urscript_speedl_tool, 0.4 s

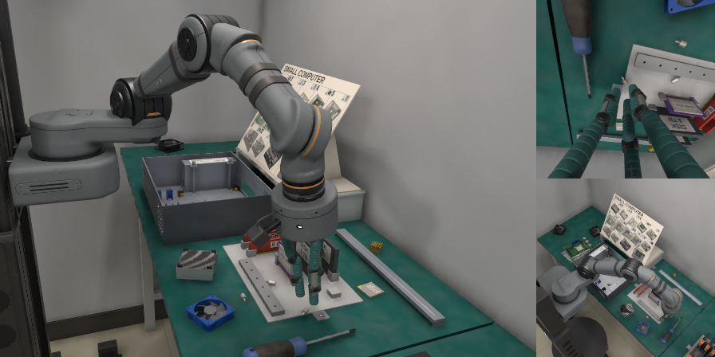R 94 442 642, 14 98 14, -97 11 24, 19. Base. Camera 491, 2 35 94, 100 -5 0

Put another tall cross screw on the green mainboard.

speedl(in_tool([0.006, 0.007, 0.057, 0.01, 0.00, 0.02]), a=5)
rq_move(218)
set_base([0.000, 0.000, 0.000])
